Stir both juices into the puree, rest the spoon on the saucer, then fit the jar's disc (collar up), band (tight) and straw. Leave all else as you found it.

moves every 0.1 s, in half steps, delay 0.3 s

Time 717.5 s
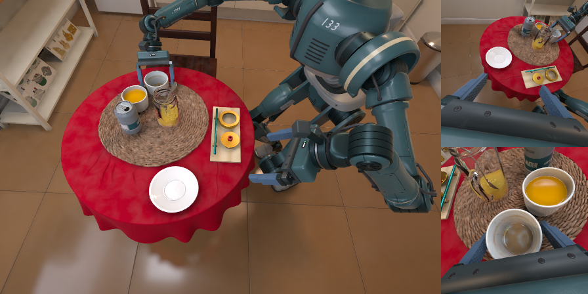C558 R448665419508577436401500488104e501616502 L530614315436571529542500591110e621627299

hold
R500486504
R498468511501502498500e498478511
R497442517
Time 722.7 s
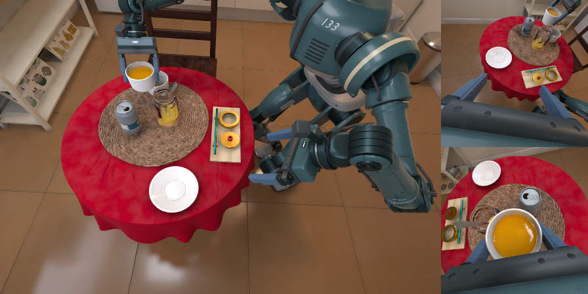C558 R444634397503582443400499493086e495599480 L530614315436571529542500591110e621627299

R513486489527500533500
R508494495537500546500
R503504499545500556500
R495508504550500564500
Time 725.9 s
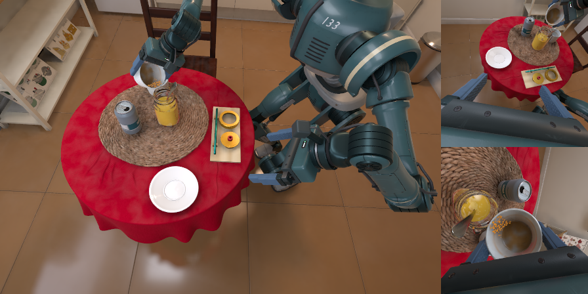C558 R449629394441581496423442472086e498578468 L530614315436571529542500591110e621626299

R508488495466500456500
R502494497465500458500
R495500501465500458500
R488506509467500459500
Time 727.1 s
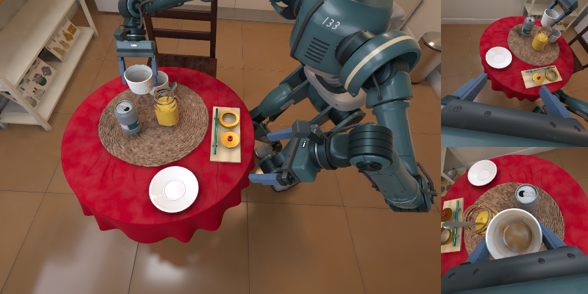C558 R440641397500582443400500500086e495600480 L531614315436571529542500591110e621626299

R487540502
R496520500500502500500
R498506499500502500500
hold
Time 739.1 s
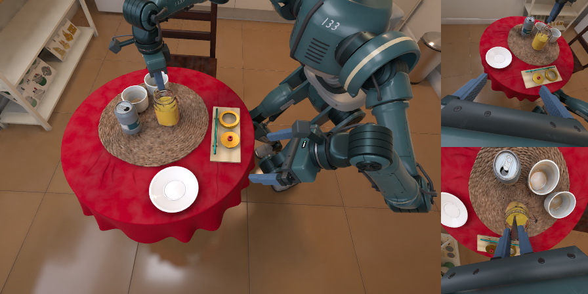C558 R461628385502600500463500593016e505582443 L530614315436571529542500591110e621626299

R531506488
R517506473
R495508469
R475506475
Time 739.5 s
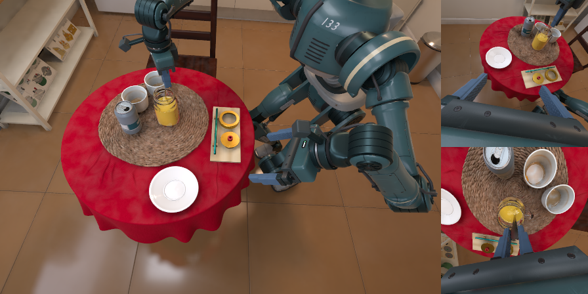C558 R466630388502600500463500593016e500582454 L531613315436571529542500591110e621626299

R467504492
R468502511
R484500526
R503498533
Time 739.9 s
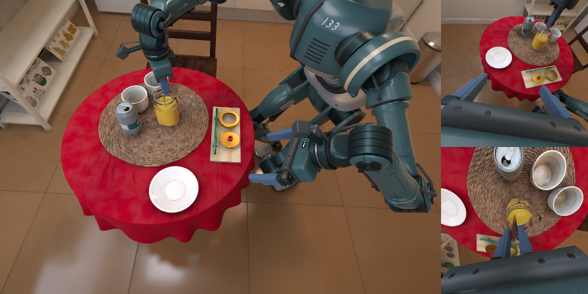C558 R464631383503600501463500593016e503584446 L530614315436571529542500591110e621626299

R523494524
R536494510
R531494488
R517494473
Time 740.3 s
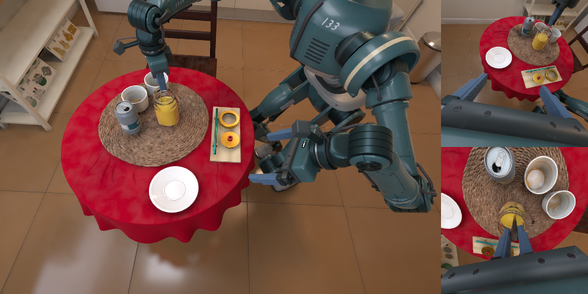C558 R462631388502600500463500593016e501584450 L530613315436571529542500591110e621626299

R495492469
R475490475
R467490492
R468492511
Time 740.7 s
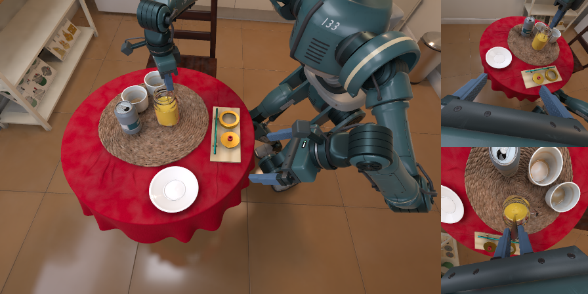C558 R467629385502600500463500593016e501582451 L531614315436571529542500591110e621626299

R483490527
R503490533
R523488524
R535490508
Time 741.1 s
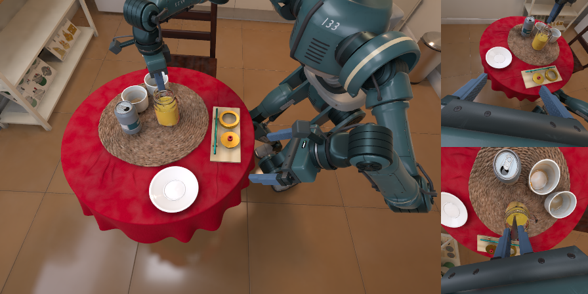C558 R461627385502600501463500593016e504583443 L530614315436571529542500591110e621626299

R531492488
R516492474
R495494469
R476496474
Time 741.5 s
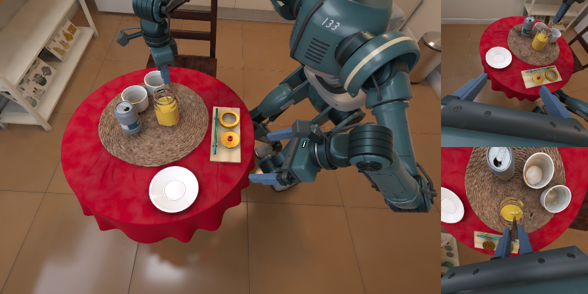C558 R466625388502600500463500593016e501580453 L531613315435571529542500591110e621626299

R467498492
R469498512
R484500526
R503502533
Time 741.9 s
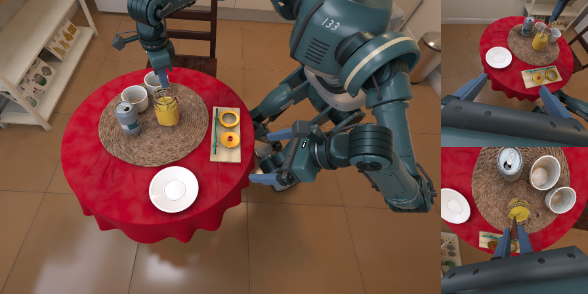C558 R464624383503600500463501593016e504580444 L530614315436571529542500591110e621626299

R523502524
R536502510
R531504488
R517506473
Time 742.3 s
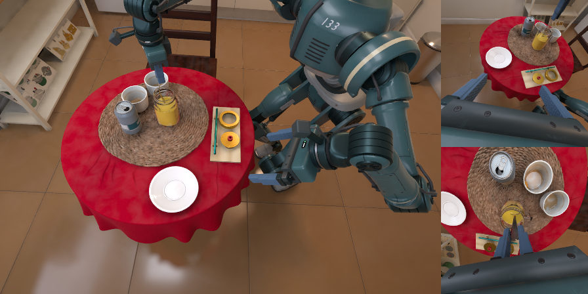C558 R462624388502600500463500593016e503580448 L530614315436571529542500591110e621626299

R495510469
R475510475
R467510492
R468510511
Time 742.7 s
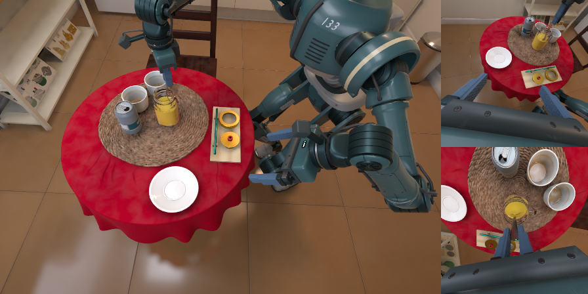C558 R467625385502600500463500593016e502580451 L531614315436571529542500591110e621626299

R483510527
R503510533
R523508524
R537508509
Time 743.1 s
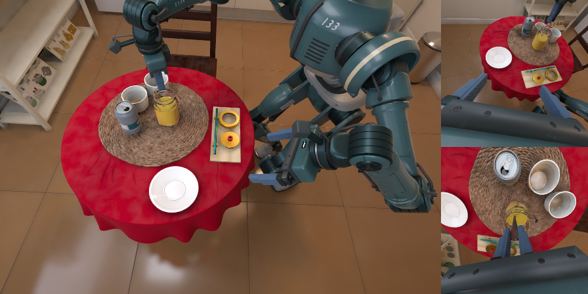C558 R461628385502600500463500593016e505582443 L531614315436571529542500591110e621626299

R532508489
R516508474
R494506468
R476504474
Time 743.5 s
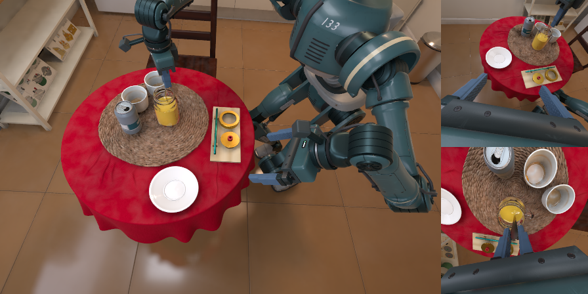C558 R466630388502600500463500593016e500582454 L531613315435571529542500591110e621626299

R467504492
R467502508
R479500511
hold
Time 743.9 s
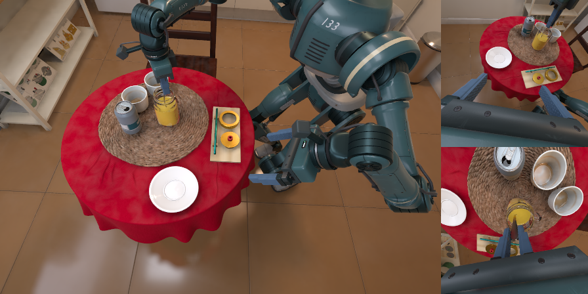C558 R464631383503600501463500593016e503584446 L531614315436571529542500591110e621626299

hold
hold
hold
hold
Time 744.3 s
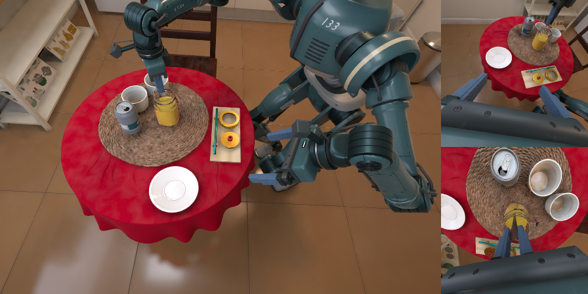C558 R460631384502600500463500593016e504584444 L531614315436571529542500591110e621626299

hold
hold
hold
hold
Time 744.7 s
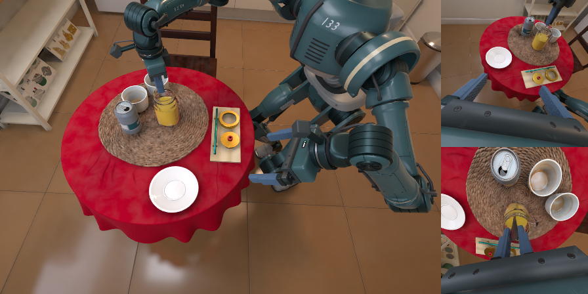C558 R460631384502600500463500593016e504584444 L531614315436571529542500591110e621626299

hold
hold
R510488504
R518472509
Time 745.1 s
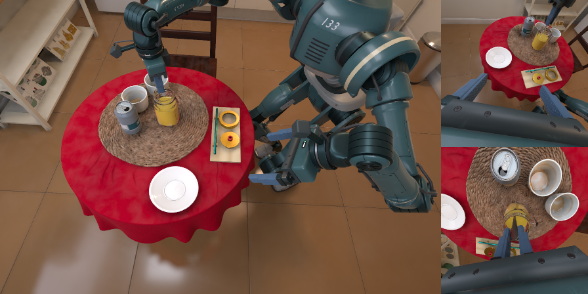C558 R460631384502600500463500593016e504584444 L530614315436571529542500591110e621626299

R520454510500498504500
R518444509499498506500
R515438507498500508500e502458524
R513438506496500510500
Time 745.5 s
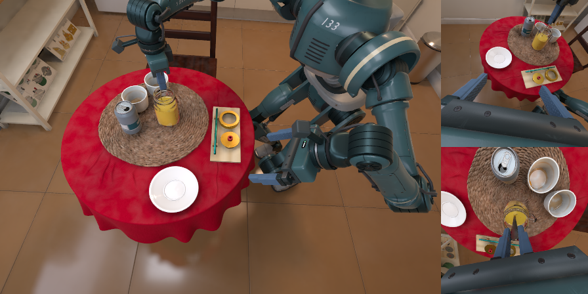C558 R463627385501600500463500593016e503582447 L530614315436571529542500591110e621626299

R511446505496500510500
R510454504496500507500
R507458504496500507500
R510462504496500510500
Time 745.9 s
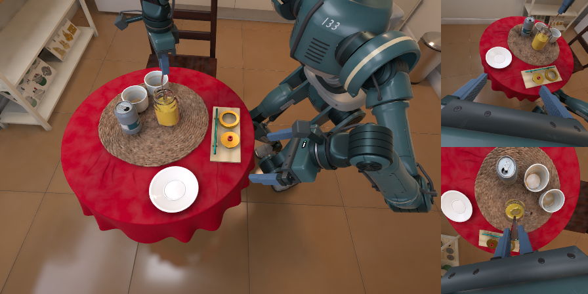C558 R466613387494600498462500593016e503574453 L531614315436571529542500591110e621626299

R510464504496500510500
R509466501495498509500
R510480480490490513500
R509496454485480517500
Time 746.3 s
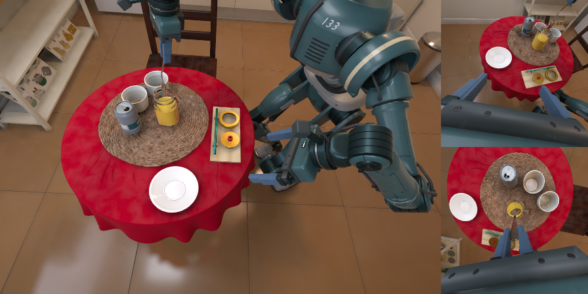C558 R468604387487599495463500593016e503569456 L530614315436571529542500591110e621626299

R509518428480474518500
R513538410476470520500
R515548406475468522500
R517552407473468521500
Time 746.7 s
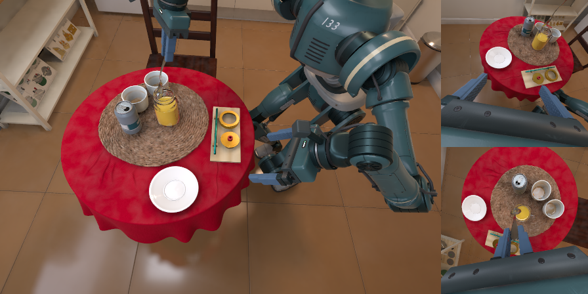C558 R470601381478596484453503588016e504566459 L531614315436571529542500591110e621626299

R517558412472468523500
R516562416472468523500
R515566425472468523500
R516570432472468523500
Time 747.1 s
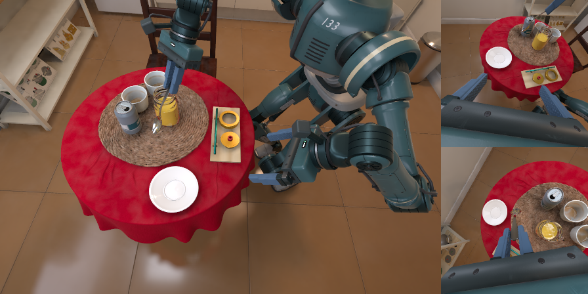C558 R473612360469587461432509573016e502573455 L531614315436571529542500591110e621626299

R516572444472468523500
R517576454472468523500
R514580466472468523500e491570511
R512582477473472521500e495574511
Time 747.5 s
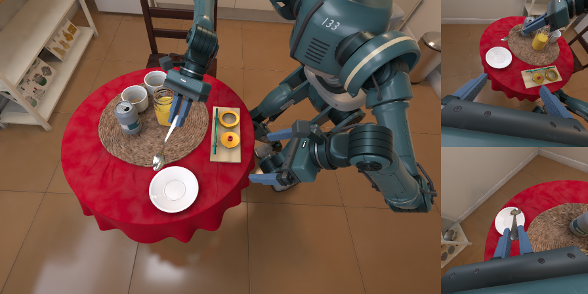C558 R476627344467570437415508553016e500585453 L530614315436571529542500591110e621626299

R509566489483482513500
R505546496494492506500
R501520498
R500508500
